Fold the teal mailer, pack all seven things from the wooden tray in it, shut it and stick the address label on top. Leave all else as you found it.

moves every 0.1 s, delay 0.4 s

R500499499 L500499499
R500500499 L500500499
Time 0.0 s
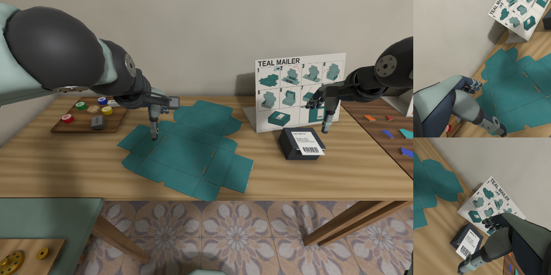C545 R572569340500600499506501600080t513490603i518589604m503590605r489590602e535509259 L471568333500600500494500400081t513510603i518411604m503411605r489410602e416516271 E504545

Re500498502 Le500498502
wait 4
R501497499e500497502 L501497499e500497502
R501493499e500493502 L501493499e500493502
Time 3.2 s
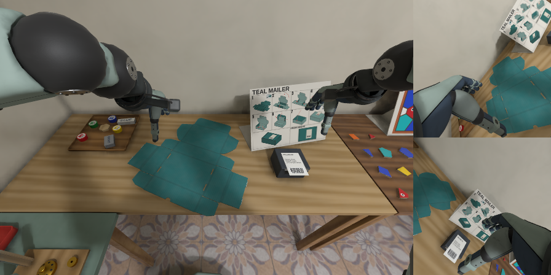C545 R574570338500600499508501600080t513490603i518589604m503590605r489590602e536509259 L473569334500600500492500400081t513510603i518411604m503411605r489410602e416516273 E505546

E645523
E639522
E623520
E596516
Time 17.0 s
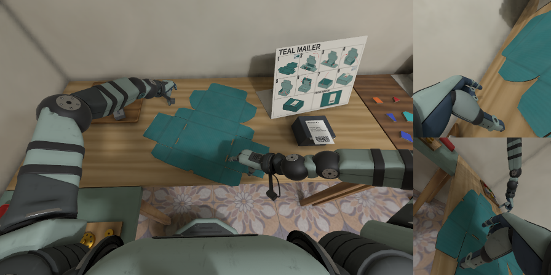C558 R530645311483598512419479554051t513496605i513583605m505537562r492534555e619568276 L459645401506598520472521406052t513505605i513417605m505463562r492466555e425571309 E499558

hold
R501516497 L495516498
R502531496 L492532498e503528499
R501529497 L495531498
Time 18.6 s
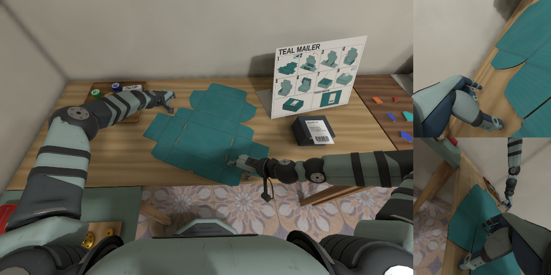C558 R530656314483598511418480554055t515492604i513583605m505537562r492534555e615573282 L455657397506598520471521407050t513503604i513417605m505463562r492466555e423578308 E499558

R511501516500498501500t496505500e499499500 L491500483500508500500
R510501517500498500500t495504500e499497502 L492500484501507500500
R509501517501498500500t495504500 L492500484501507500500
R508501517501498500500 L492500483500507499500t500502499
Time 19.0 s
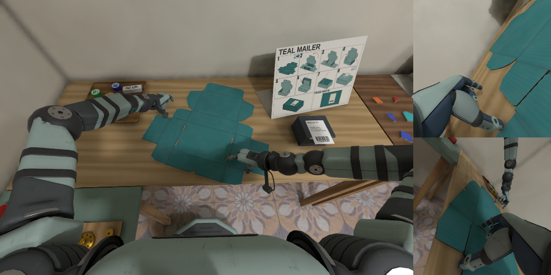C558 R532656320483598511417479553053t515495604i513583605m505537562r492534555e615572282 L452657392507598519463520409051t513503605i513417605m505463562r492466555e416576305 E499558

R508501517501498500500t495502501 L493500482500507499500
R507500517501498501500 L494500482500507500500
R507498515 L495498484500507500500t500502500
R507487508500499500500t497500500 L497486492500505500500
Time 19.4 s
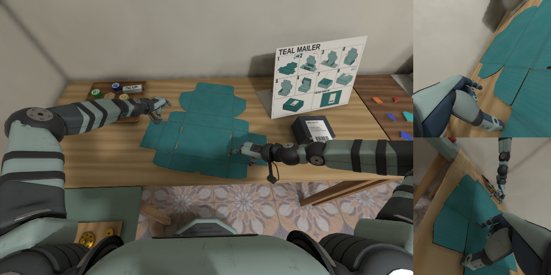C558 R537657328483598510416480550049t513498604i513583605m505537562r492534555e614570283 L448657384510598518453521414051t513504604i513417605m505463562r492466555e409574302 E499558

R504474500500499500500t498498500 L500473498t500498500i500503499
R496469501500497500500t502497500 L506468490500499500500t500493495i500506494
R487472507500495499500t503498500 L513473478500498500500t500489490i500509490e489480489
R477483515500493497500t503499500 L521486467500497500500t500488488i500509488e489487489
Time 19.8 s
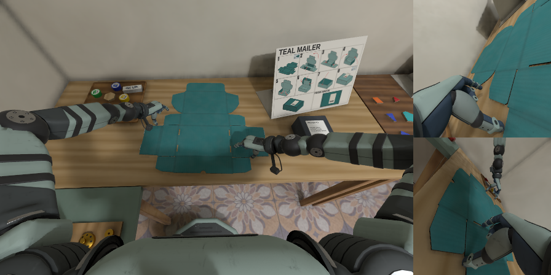C558 R539654333482598510415480549048t509499605i513583605m505537562r492534555e614568283 L446655379511598517446521418054t512506604i513417605m505463562r492466555e404570298 E499558

R471495520499491496500 L527499459499496500500t501492494i500504497e492493492
R469501521499490495500 L530505454499495500500t500500499i500500499r500500499e496497496
R469501520499490496500 L530505453499495501500t500500498i500501497r500499500e499498499
R469500519499490496500 L531504452499496501500t500499498i500499500
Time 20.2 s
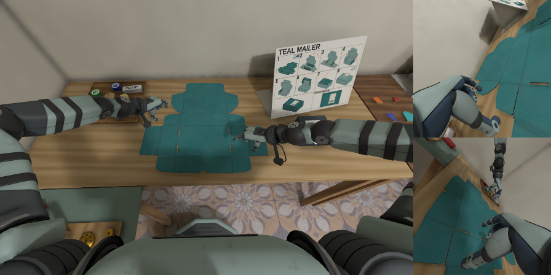C558 R532643338484598508410482541051t512496605i513583605m505537562r492534555e611562287 L454644368511598518449521417034t513492594i513430594m505463562r492466555e399562294 E499558

R470500519499490496500 L531504453499496500500t499500500i500499501
R470500520500490496500 L531504452499495500500t500499498i500501498r500501500
R470500520499490496500 L529504454499495500500t500500499i500501500r500501500
R470500520499490496500 L530505454499496501500i499500500r500500499e529506521
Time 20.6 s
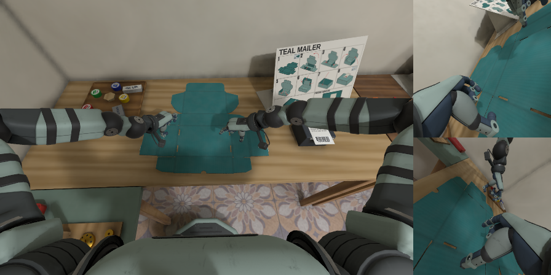C558 R519644346490599504404489527051t512496605i513583605m505537562r492534555e595559301 L467647348509598517455519413033t513491592i513429594m505463562r492466555e399561293 E499558

R471500519500491496500 L529506455499496501500t500499500i499500500m500500499
R477501514500493497500 L523504465500496500500i500501499
R483500510500494498500 L518502473500497500500
R487499509500495498500 L515502477499498501500
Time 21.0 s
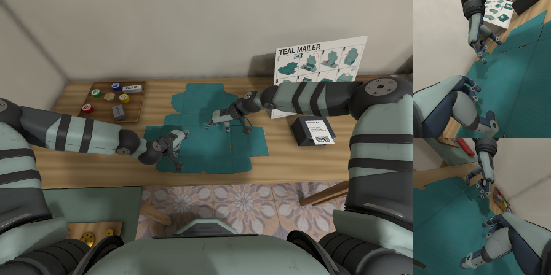C558 R507644354495600501401495513051t512496605i513583605m505537562r492534555e577559310 L479648330507598516460518410032t513491591i513430594m505463562r492466555e408562300 E499558

R487500508500496498500 L513502478499498501500e561507516
R490500505500497499500 L509500485r500500499e546508509
L504499494500498500500e521503503
L500500498e506501502
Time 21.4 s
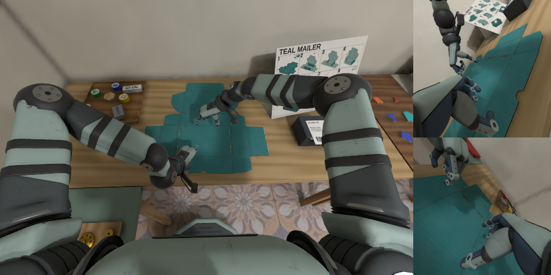C558 R499645360499600500400499503051t512496605i513583605m505537562r492534555e564561313 L488650317507598516464517409031t513490591i513431593m505463561r492466555e429563309 E499558

hold
hold
hold
hold
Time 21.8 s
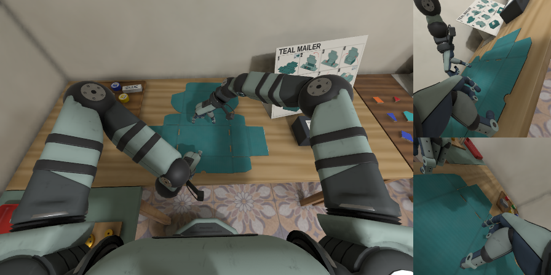C558 R496645362500600500400500501051t512496605i513583605m505537562r492534555e560563314 L490650313506598516465517408031t513490591i513431593m505463561r492466554e442565311 E499558

hold
L501499497
R500499499
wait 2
R500512499500501500500 L500509498500501500500
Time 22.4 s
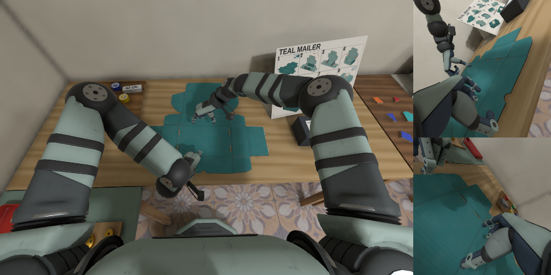C558 R496645361500600500400500501051t512496605i513583605m505537562r492534555e560563314 L490650313506599516466517408031t513490591i513431593m505463561r492466554e443565311 E499558

R499524500500502500500 L499519498500503500500
R498529500500503500500 L498522499500503500500
R499525500 L498518500
R501521499 L501514498
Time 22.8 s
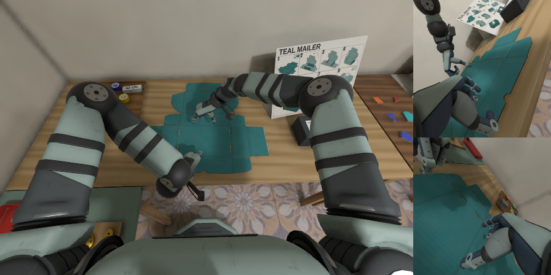C558 R496645362500600500400500501051t512496605i513583605m505537562r492534555e559564314 L490651313506599516465517408031t513490591i513431593m505463561r492466554e440567311 E499558

R501512498 L503507498
R502505498
Ri500499501 L501501499t501499500i500501499
hold
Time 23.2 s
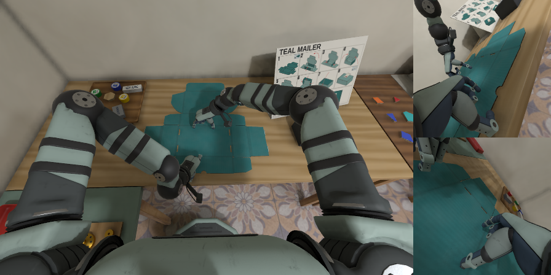C558 R496657362500600500400500504051t512496605i513583605m505537562r492534555e557572314 L489660314506599516463517409031t513490591i513431593m505463561r492466554e434569310 E499558

Ri500500501 Li500501499
R502506499 L501501500t500500499m500500501r500500502
R502511499 L501501504t500500499
R502515498 L502500509
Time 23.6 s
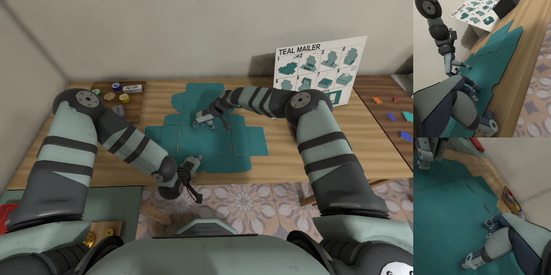C558 R496658363499600501400499504052t512495605i513582606m505537562r492534555e557572315 L489661314506599516462517409030t512489591i513432592m505463561r492466554e434568311 E499558

R503517498m501500499r500500499 L502500512t501500500
L501500514
L500500511
Lt499499500
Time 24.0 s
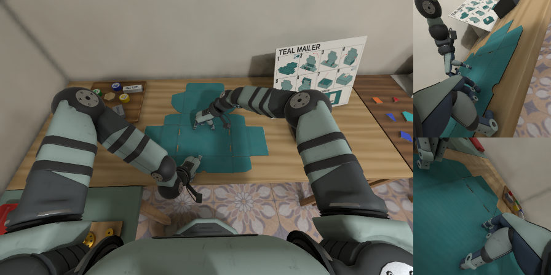C557 R495658364499600501400499504052t513494604i513581606m505537562r492534555e556573316 L489661316506599516462517409029t512489590i513432592m505463562r492466555e435566312 E499558

hold
Lt497497500
Lt496497499
L501499504t496496499
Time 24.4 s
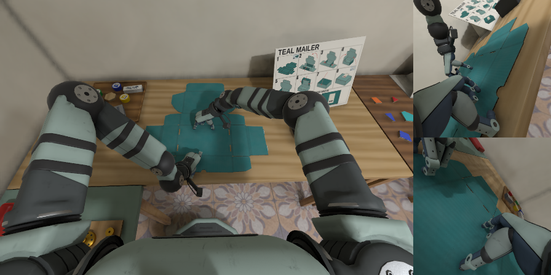C557 R495658365499600501400499504052t512494604i512581606m506537561r492534554e556574317 L489661320506599515462517409032t515492591i513432592m505463562r492466556e435564313 E499558

L501496503502500500500
L501492503505500498500t495495499
L501489503508500496500t496495498
L500489504510500496500
L499490505510500496500t496494498
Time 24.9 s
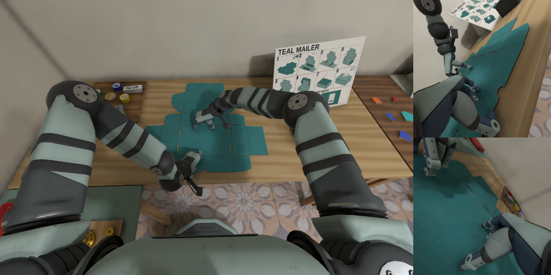C557 R495658364499600501400499504052t513494604i513581606m506537561r492534554e556574317 L489661320506599515462517409032t515492591i513432592m505463562r492466556e435564313 E499558

L499489507510499496500t496494498
L500489507510499497500t497494497
L500499497501500499500t501500500
L501509489492500503500t503503501
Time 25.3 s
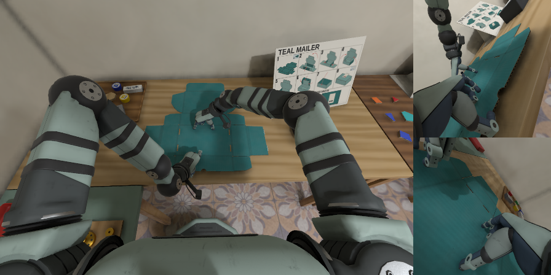C557 R495658365499600501400499504053t513493604i512580606m506537561r492534554e556574317 L490657320511596527463529412031t513491591i513432592m505463562r492466556e449556312 E499558

L500514488489501504500e423534508
L498515494490501503500e439537499
L502510504495500502500e471521498
L500502515500500501500t500501500e503493500
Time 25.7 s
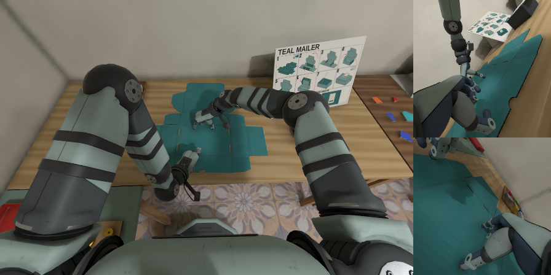C557 R494658364499600501400499504052t513494604i512581606m506537561r492534554e554574316 L489655319512595530464533413027t512487590i513432592m505463562r492466556e446558312 E499558

L502493513505501498500
L501486506509500496500
L498480507510499496500
L498476513508499497500
